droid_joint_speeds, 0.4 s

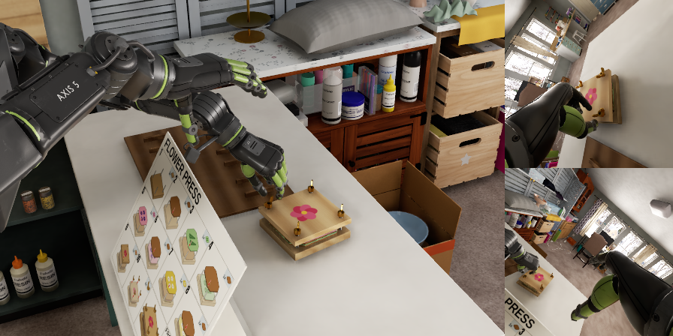R joints 139 58 -114 129 73 -43 56, 451 -118 417, 36 21 -91, 78 46 42, 96, tips 15 -12 123, 21 106 124, 4 107 125, -13 107 122, -28 105 102. L joints 45 37 -55 101 33 -59 12, 554 135 84, 24 13 -96, -78 62 -11, 11, tips 15 -29 124, 15 -65 125, 7 -43 74, -10 -40 66, -22 -39 59. Torso joints 452. Base. Camera 410 -984 870, 8 84 -54, 99 -12 -4

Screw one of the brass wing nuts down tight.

[0.00, 0.00, 0.00, 0.00, 0.00, 0.00, 0.00, 0.00, 0.000, 0.000, 0.000, 0.000, 0.000, 0.000, 0.000, 0.000, 0.000, 0.000, 0.000, 0.000, 0.000, 0.000, 0.000, 0.07, 0.06, 0.08, 0.13, 0.06, -0.19, 0.09, 0.89, 0.000, 0.000, 0.000, 0.000, 0.000, 0.000, 0.000, 0.000, 0.000, 0.000, 0.000, 0.000, 0.000, 0.000, 0.000, 0.000, 0.000, 0.000, 0.000]
